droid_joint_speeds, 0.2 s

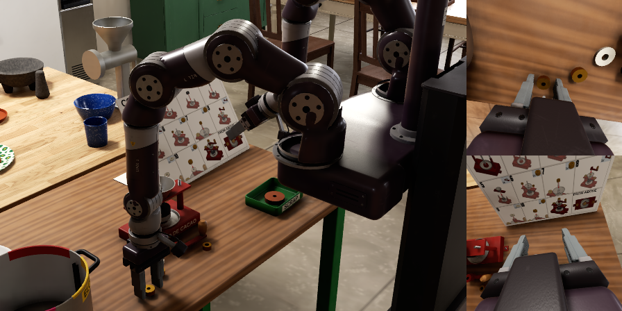R joints -3 31 56 90 0 -44 0, 508 -167 1047, 71 3 -70, 4 -100 0, 70. L joints 25 62 41 75 -9 2 -16, 365 333 880, 0 1 -100, 0 -100 -1, 42. Torso joints 943. Base. Camera -499 1088 1786, 57 -69 -45, -77 -64 0

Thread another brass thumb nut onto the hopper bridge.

[0.00, 0.00, 0.00, 0.00, 0.00, 0.00, 0.00, 0.26, 0.00, -0.05, 0.11, -0.08, -0.10, 0.00, 0.09, 0.84, 0.000, 0.000, 0.000, 0.00]
